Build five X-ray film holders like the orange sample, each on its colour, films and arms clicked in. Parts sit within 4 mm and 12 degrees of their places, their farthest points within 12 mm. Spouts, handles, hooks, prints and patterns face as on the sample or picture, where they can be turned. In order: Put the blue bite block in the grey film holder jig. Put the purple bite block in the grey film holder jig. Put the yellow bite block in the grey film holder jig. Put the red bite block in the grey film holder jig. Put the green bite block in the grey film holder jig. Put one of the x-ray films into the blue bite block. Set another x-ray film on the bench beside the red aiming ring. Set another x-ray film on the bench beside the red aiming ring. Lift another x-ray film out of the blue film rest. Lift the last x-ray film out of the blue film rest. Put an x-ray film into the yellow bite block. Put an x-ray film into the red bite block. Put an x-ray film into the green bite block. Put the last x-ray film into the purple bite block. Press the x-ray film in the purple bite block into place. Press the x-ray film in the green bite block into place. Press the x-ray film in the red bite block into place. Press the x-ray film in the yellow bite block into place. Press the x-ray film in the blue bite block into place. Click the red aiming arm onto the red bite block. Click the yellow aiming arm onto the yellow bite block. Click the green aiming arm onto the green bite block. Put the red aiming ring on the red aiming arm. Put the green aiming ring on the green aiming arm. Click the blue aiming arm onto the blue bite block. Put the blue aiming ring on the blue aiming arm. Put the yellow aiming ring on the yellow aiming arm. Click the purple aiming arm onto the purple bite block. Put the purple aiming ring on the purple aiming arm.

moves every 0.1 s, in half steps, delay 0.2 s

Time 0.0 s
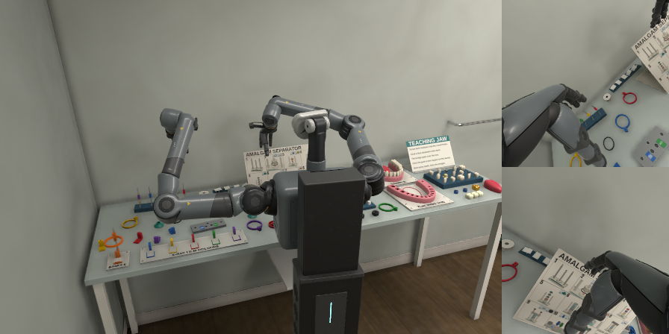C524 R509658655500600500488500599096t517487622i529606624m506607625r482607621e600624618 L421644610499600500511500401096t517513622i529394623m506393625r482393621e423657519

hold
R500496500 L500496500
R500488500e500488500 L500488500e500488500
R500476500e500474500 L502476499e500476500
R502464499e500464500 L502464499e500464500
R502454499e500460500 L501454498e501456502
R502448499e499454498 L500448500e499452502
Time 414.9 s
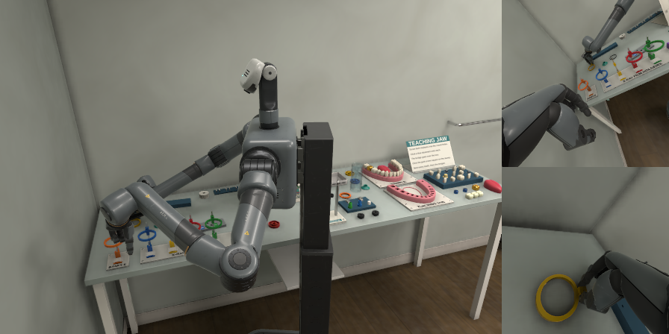C524 R352724624497600501424497565000t512535623i524554624m506544566r487541558e458655631 L399666477500600499551499414013t517474623i525433625m506456575r487459567e487645423

R509428494
R517414485499498498500t511527489m500501499r500501499
R525402477499496498500
R533394468500494500500e515472539
R544402457498492501500e514472538
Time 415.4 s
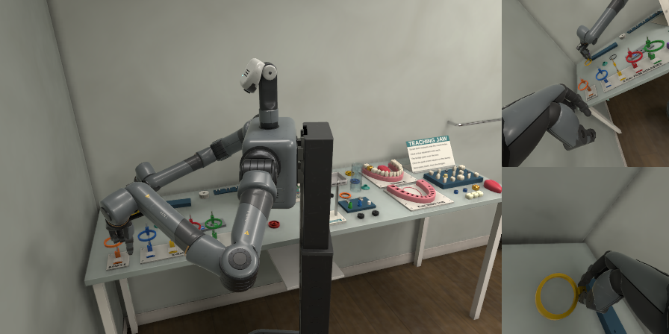C524 R354705622497600501424497565000t513535623i524555625m506544564r486542556e460650639 L399666477500600499551499414013t517474623i525433625m506456575r487459567e487645423

R554420446498490501500
R567448434499488498500t511527489i498473485
R576472421499486498500
R584488413499486498500
R589498409498484499500e518516504
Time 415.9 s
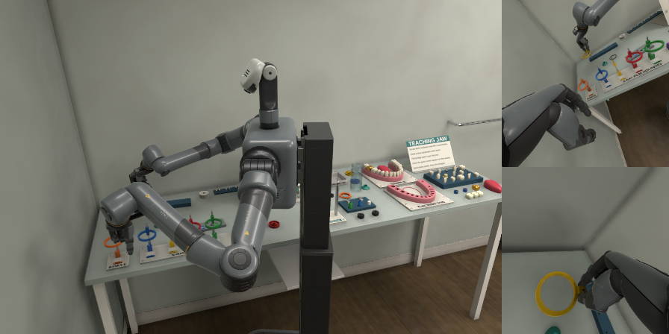C524 R369685608496600500418497557000t515534623i524555625m506545563r486543556e465645648 L399666477500600499551499414013t517474623i525433625m506456575r487459567e487645423

R591502409498484501500e514518498
R591502409498484501500e508522492
R586508412498484499500e502522485
R575514419499486498500
R559518436499490498500
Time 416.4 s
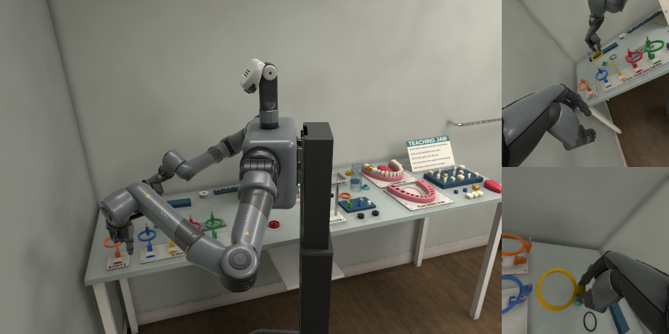C524 R393684583495600498411496545000t517534623i524555625m506545563r486543556e469650648 L399666477500600499551499414013t517474623i525433625m506456575r487459567e487645423

R539520460498494499500
R521518480498496499500
R513512488500496500500
R508508492
R505504495
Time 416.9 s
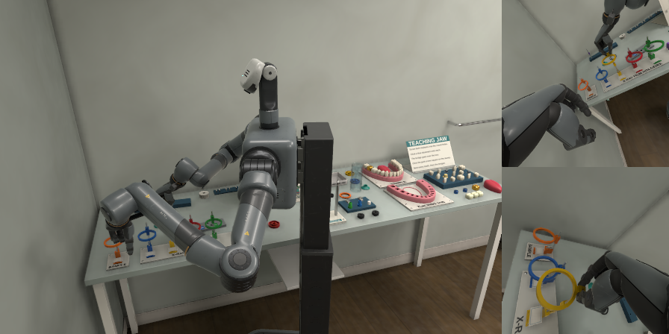C524 R405688571495600497408497539000t517534623i524555625m506545563r486543556e470655644 L399666477500600499551499414013t517474623i525433625m506456575r487459567e487645423

R501502498
hold
hold
hold
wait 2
R501504502498480499500
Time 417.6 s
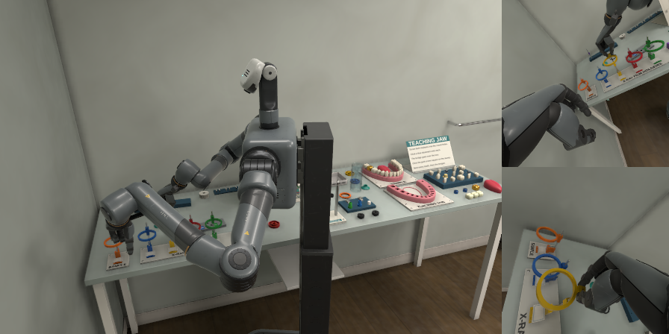C524 R406689570495600497408497538000t517534623i524555625m506545563r486543556e470656644 L399666477500600499551499414013t517474623i525433625m506456575r487459567e487645423

R501510502498462499500
R501512504498458499500
R501512504498464499500
R499512502500480500500
R500512500500492500500e502492508
